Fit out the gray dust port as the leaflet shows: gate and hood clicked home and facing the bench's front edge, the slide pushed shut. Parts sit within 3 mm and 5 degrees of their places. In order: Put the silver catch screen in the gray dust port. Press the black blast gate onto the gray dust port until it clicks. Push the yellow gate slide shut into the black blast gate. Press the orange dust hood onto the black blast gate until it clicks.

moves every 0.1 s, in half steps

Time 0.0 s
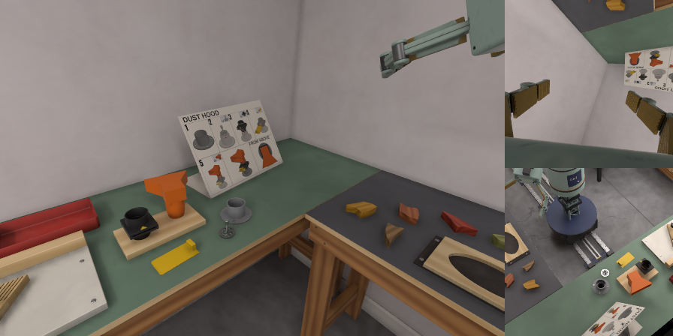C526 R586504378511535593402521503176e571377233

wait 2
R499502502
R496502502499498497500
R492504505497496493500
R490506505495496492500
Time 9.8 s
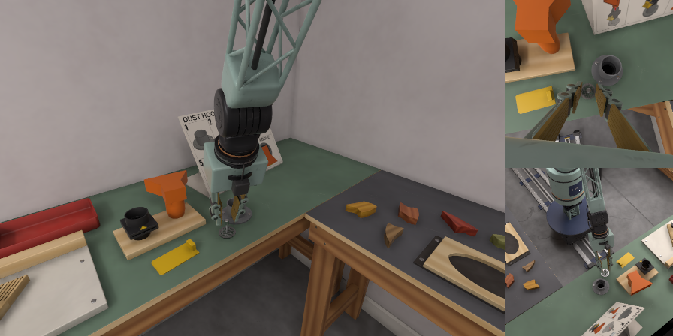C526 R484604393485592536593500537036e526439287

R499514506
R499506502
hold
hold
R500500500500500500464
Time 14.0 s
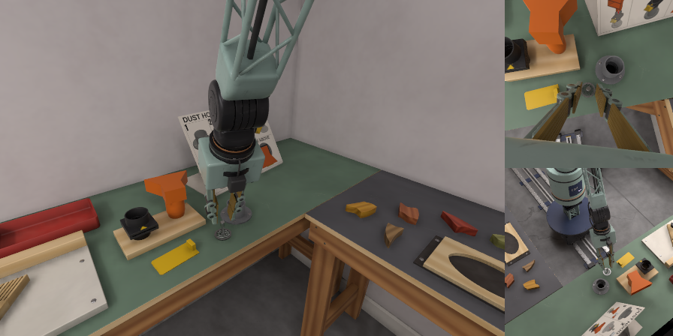C526 R482601390485592536593500538036e526437284

R496532511
R497522510
R498510503
hold
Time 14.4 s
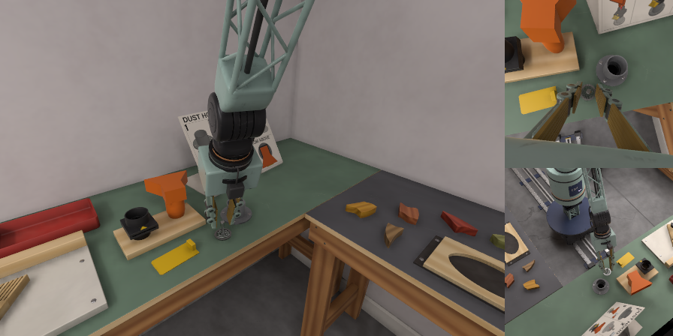C526 R481605392485592536593500538036e524440287

hold
hold
R500500500500500500464
hold
hold
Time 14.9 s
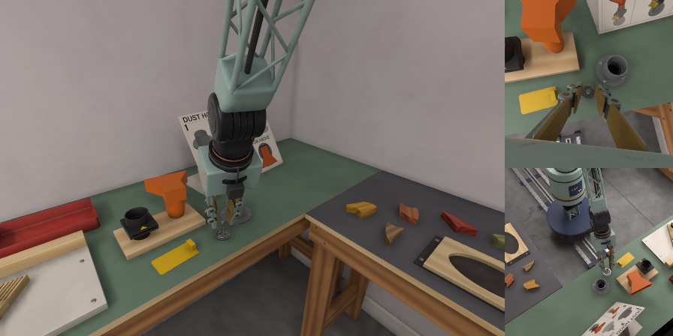C526 R481605391485592536593500538027e524440287

hold
hold
hold
hold
hold
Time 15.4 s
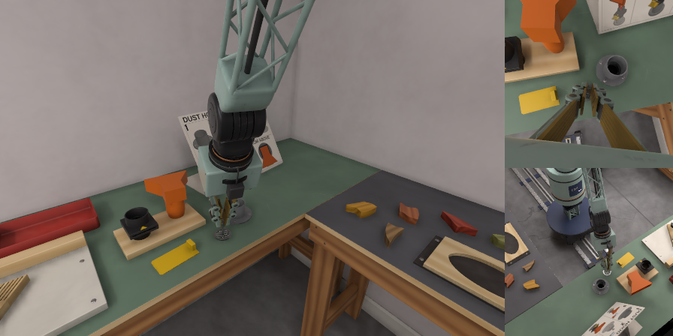C526 R481605391485592536593500538011e524440287

R502482501
R501462503
R504436509500502500500
R506422525500504500500
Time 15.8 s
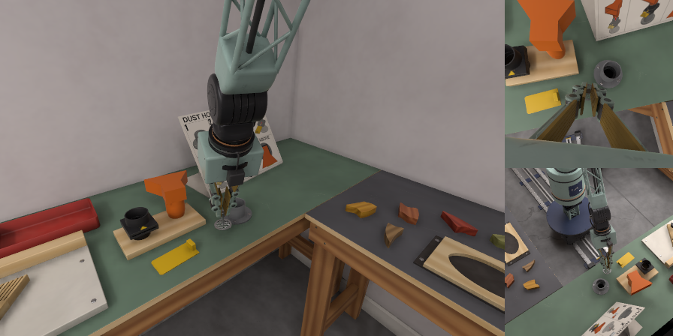C526 R482595393485592537593500537011e526437284

R519428551498506499500
R526452576497506501500
R530486590499506502500
R530508586502506501500
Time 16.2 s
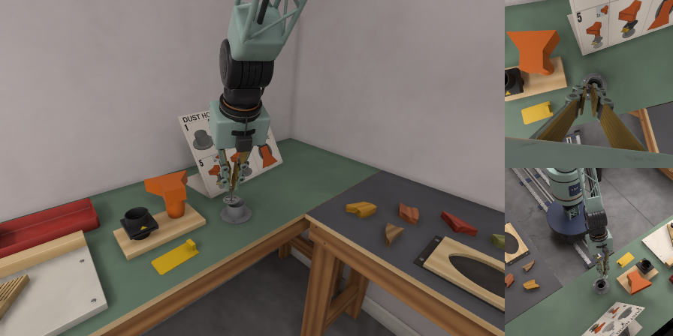C526 R487586409487593534594501533011e530439288

R520528561
R512534531
R504522512
hold
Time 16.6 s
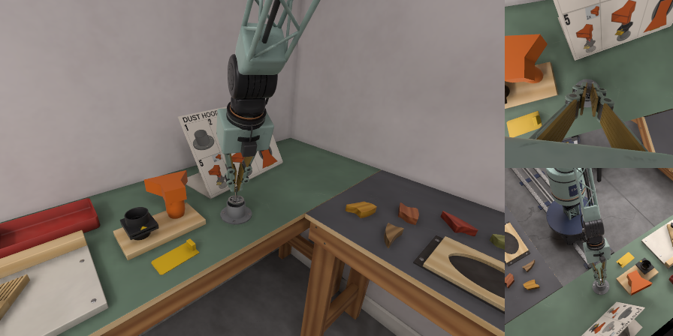C526 R489592416487592536595501532011e530445295

hold
hold
hold
hold
